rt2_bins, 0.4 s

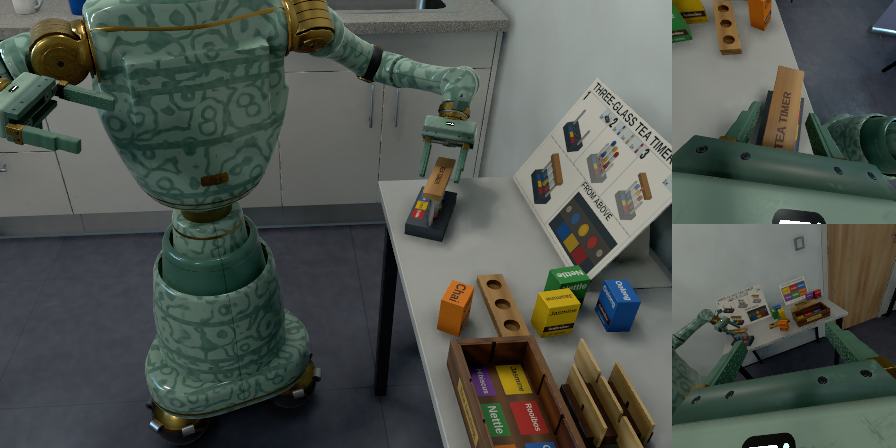R 416 -216 406, 47 86 -22, 87 -49 -5, 110. L 327 452 119, 53 -48 -70, -68 -74 -1, 64. Base. Camera 1286 -210 808, -74 32 -59, 39 92 1

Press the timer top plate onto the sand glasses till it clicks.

0 128 128 128 128 128 128 0 122 131 156 128 128 128 106 128 128 128
